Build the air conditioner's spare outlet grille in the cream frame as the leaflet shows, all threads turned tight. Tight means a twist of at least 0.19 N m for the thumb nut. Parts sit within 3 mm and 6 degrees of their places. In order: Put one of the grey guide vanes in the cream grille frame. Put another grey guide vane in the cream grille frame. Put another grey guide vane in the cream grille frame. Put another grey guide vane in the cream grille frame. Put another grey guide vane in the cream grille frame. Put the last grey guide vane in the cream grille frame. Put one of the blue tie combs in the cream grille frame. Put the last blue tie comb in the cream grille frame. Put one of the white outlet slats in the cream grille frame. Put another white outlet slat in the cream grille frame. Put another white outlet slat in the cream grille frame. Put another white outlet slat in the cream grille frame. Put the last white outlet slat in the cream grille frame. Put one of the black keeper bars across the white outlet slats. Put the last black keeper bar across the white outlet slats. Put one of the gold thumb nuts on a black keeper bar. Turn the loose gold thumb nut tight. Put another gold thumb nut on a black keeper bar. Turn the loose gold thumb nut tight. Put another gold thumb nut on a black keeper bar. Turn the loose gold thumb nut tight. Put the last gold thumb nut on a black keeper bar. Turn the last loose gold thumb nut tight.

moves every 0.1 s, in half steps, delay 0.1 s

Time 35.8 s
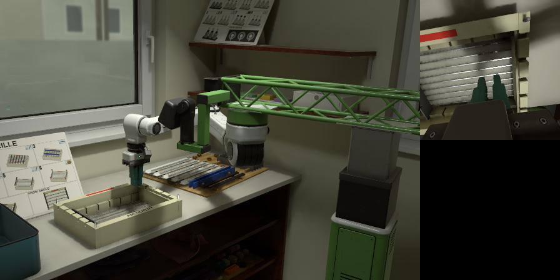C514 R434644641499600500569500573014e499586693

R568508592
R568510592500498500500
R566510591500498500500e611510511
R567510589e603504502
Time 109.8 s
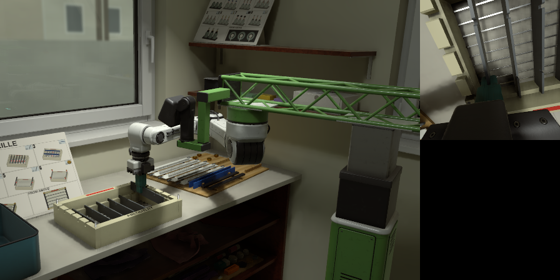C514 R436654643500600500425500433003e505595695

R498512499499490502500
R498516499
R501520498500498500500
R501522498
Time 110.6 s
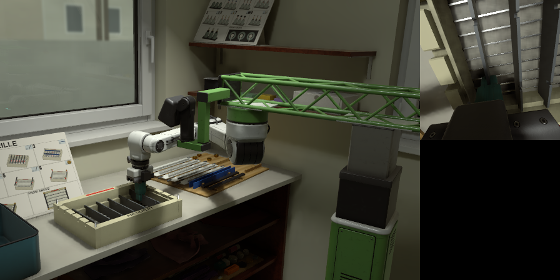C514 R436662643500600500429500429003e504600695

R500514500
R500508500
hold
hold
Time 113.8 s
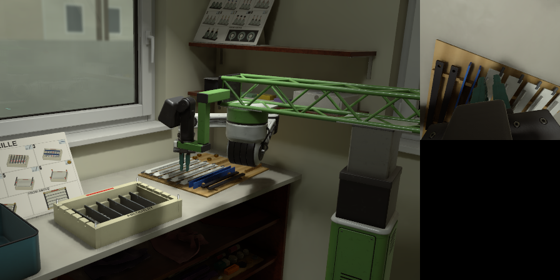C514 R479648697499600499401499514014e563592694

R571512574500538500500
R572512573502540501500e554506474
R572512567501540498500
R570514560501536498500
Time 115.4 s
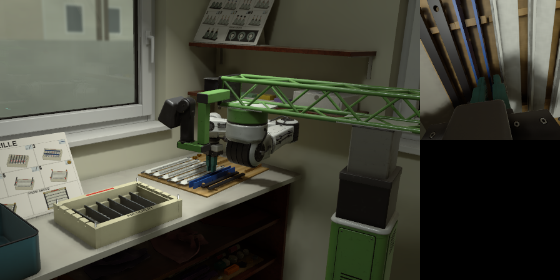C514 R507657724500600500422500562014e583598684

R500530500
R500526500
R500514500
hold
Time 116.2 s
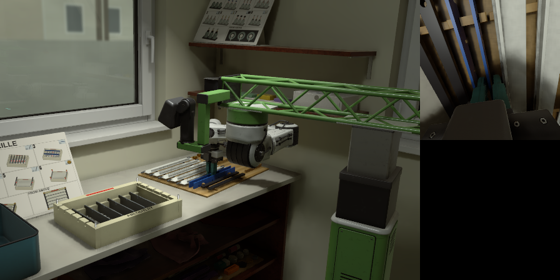C514 R507664724500600500422500562014e583602684

hold
hold
hold
hold
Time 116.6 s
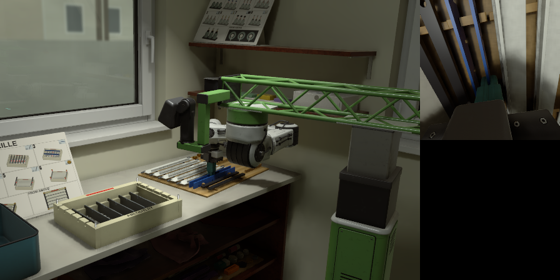C514 R507664724500600500422500562003e583602684

hold
R500480500
R497458498
R487440487
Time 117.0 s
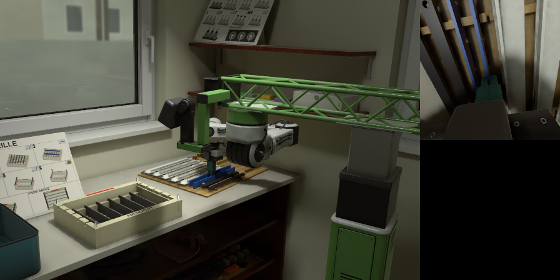C514 R507662724500600500422500562003e583601684

R476436473e491460505
R455442451e480462512
R435452433e468464518
R424464422
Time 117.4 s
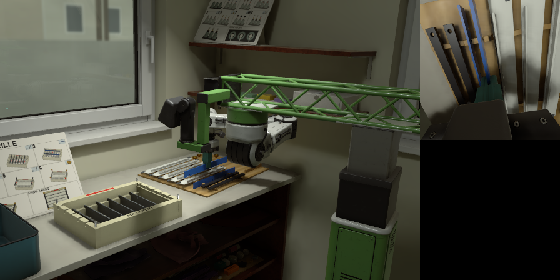C514 R500649716500600500422500562003e581594686

R422476418
R421480419
R421486419e435480527
R421486417
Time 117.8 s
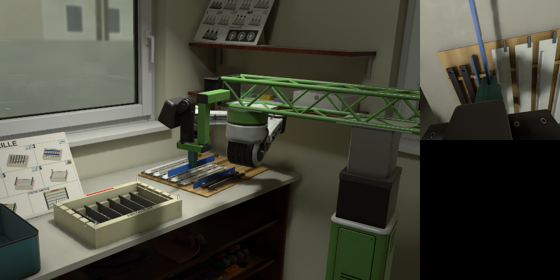C514 R483645700500600500422500562003e571590691

R421488417499498502500
R421492417
R421492417e410484520
R421492417e399478514
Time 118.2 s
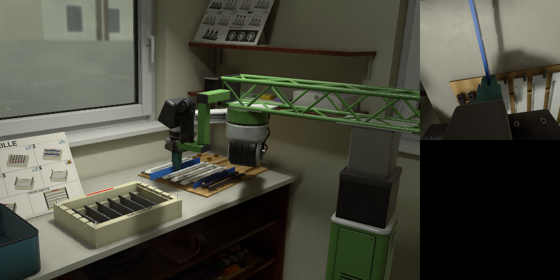C514 R467642682500600500421500561003e554587696

R421494417
R421496417
R421494417500498500500
R421496417e386486489
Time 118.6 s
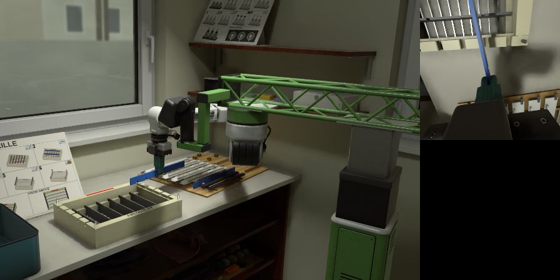C514 R450641664500600500421500561003e532583699

R421498417
R421498417
R421500417
R421502417e393498461
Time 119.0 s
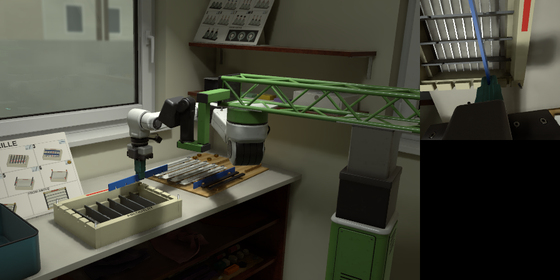C514 R433641646500600500421500561003e507582695

R421506417e398496455
R425512420
R432518428
R451522449
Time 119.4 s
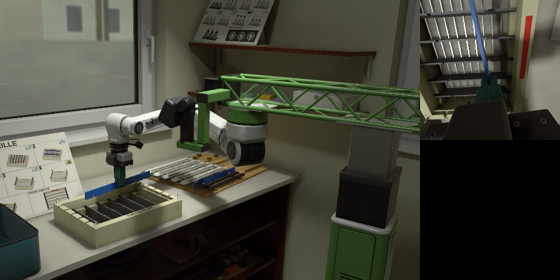C514 R417643629500600500421500561003e485582685

R472522470
R487514490
hold
R500498500500498500500
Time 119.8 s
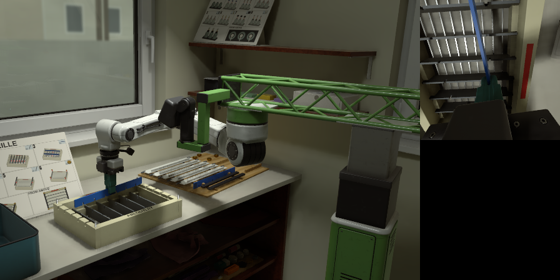C514 R411647623500600500421500561003e476585680

hold
hold
R500508500
R500516500
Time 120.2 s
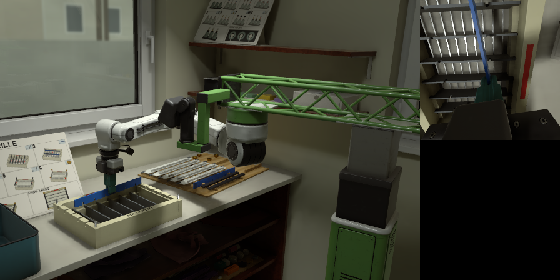C514 R411647623500600500420500560003e476585680

R500522500500498503500
R501522498500500503500e500504500
R503522500500506500500e498502499
R500516500500510500500e497504498
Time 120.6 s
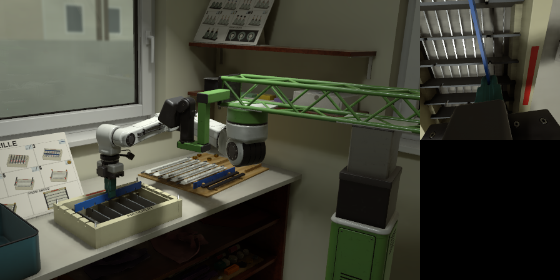C514 R411651623499600500420499560003e476587680

R500512500500514500500e500512503
R500510500500516500500e500510503
R500510500500514500500e498502499
R500512500500508500500e500506500
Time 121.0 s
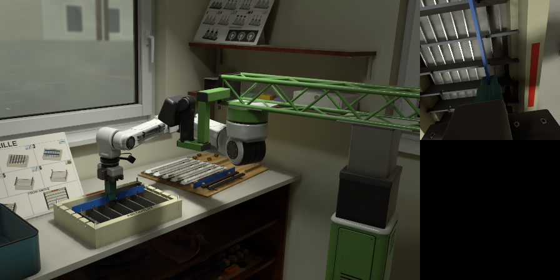C514 R411654623499600500427499568003e476589680

R500512500500504500500e498506499
R500514500e498506499
R500518500e498510499
R502516501
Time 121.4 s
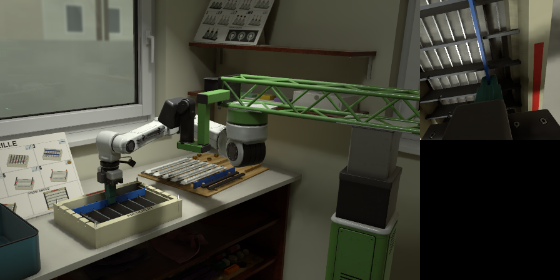C514 R411658623500600500429499570003e475590680

R501514498
R501514498
hold
hold
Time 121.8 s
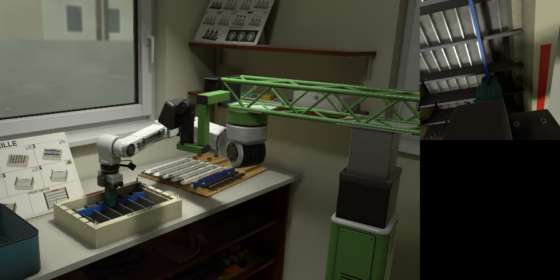C514 R411661623499600500429499570003e475592680

R500500500
hold
R500500500500500500511
hold
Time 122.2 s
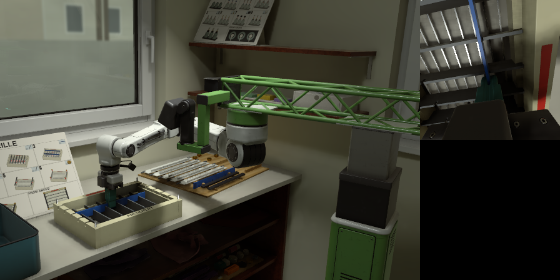C514 R411661623499600500429499570003e475592680

hold
hold
hold
hold
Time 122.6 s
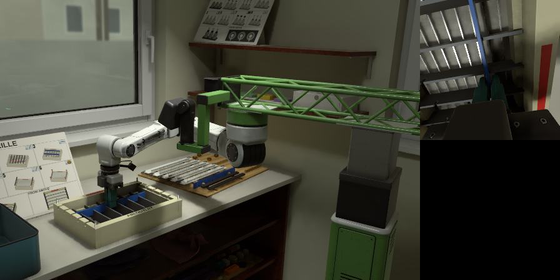C514 R411661623499600500429499570014e475592680

hold
hold
R500478500
R503458502
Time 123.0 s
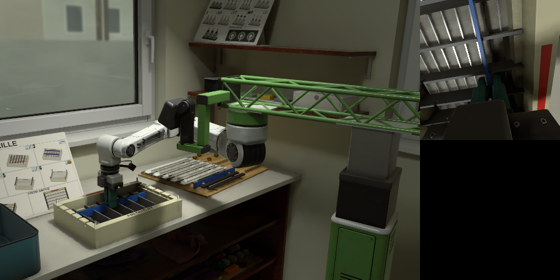C514 R411661623500600500429499570014e475592680

R511444512
R524442524500498500500
R546446544500496500500e558464533
R569458565500494500500e584470546
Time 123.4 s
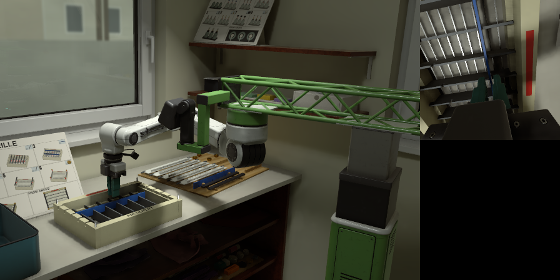C514 R414649627499600500428499569014e479587682

R580474576500492500500e598484550
R583488579498492499500e606492546
R583496579498494499500
R585500580501496498500
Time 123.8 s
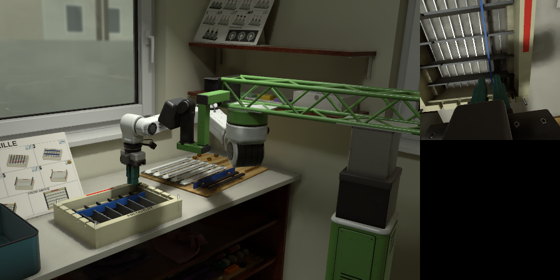C514 R431645643499600500425499566014e499583692

R583502579501496498500
R583506579500496500500e616504518
R584510577500496500500
R584510577501496498500
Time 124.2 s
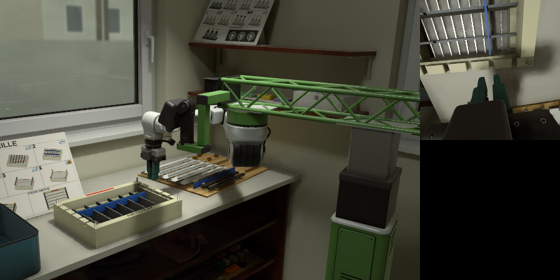C514 R449645660499600500423499563014e523584698

R583512579
R583512579500498500500
R584514577500498500500e609514482
R584512577501498498500e601506476
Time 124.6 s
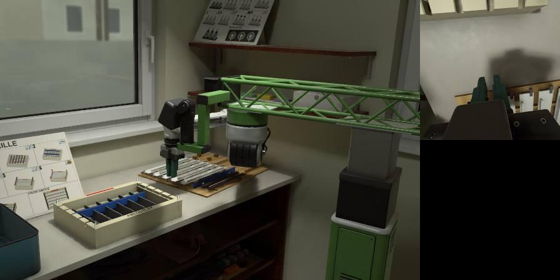C514 R466648676499600500421499562014e548588698

R583512579501498498500e594510472
R583512579e589514468
R583510579500498500500e581508465
R583510579
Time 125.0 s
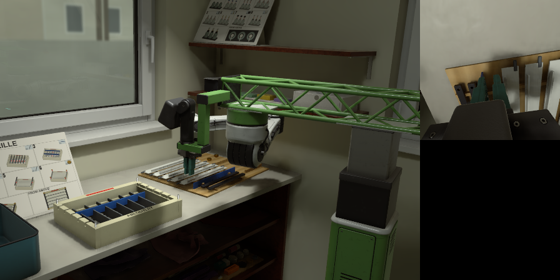C514 R484651693499600500421499561014e568590692

R583506581
R582506580501502498500
R577506577501504498500e542502472
R571506569
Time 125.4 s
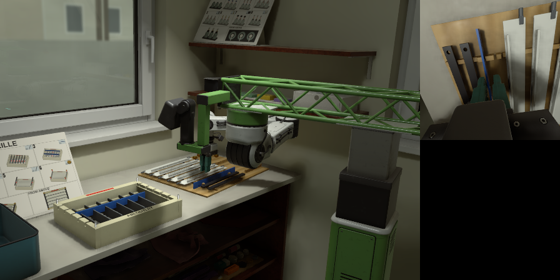C514 R501652710499600500421499561014e583593684

R555508553500502500500
R537510534500502500500
R518506516
hold
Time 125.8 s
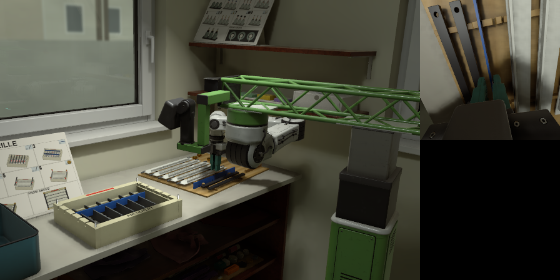C514 R512654720499600500422500562014e588594681

hold
hold
R500498500
R500500500
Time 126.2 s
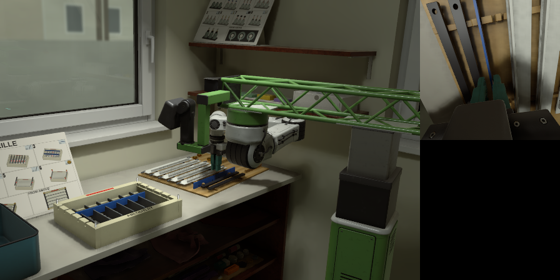C514 R512654720499600500422500562014e589594680

R500514500
R500528500
R498536499
R498534499501500498500
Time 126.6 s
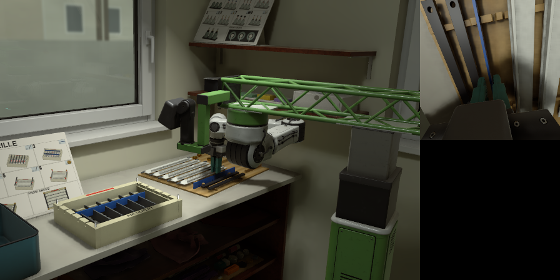C514 R512658720500600500422500562014e589596681

R500530500
R500524500
R500514500e500504500
Re500498500
